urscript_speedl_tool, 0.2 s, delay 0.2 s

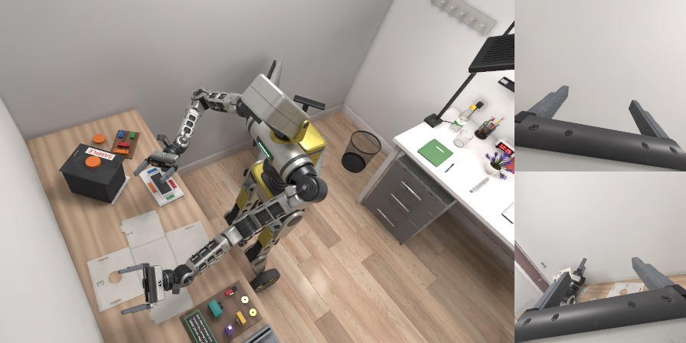R -227 1046 749, -42 -10 -90, -88 29 37, 110. L -230 1099 340, -81 -39 -44, -21 -50 84, 110. Base. Camera 2141, 13 78 61, 99 -17 0

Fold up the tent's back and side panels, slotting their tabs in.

speedl(in_tool([-0.129, 0.027, 0.059, -0.37, -0.30, 0.03]), a=5) # right
rq_move(0) # right
speedl(in_tool([-0.014, -0.102, -0.055, 0.63, -0.24, -0.24]), a=5) # left
rq_move(0) # left
set_base([0.000, 0.000, 0.00])
